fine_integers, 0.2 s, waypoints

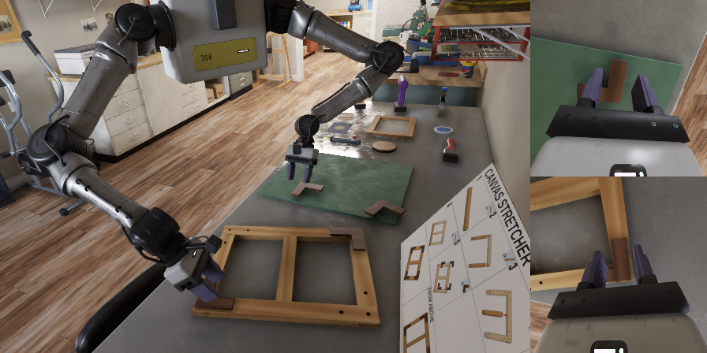R 539 -306 79, 36 43 -83, 77 -64 0, 43. L 276 118 73, 22 -38 -90, -87 -50 0, 48. Camera 1041 -433 615, -76 42 -49, 52 85 -8
53931,-30611,7908,-25234,-11848,-7744,4261,27556,11822,7284,24749,-14283,5729,4761

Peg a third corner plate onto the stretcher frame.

53839,-30603,9909,-25223,-11861,-7710,4261,27442,11945,5074,24638,-14222,5987,4761
